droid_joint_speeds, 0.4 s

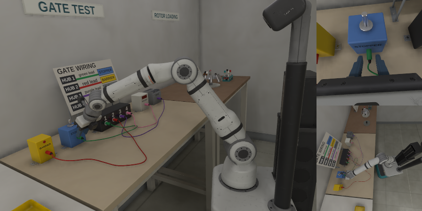R joints -11 27 84 -31 36 48, 761 63 67, 61 -19 -77, -30 -95 0, 31. Torso joints 292. Base. Camera 144 885 463, 26 -92 -29, -96 -25 -8

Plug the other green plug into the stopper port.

[-0.11, -0.34, 0.15, 0.04, 0.21, -0.01, 0.72, 0.000, 0.000, 0.000, 0.000]
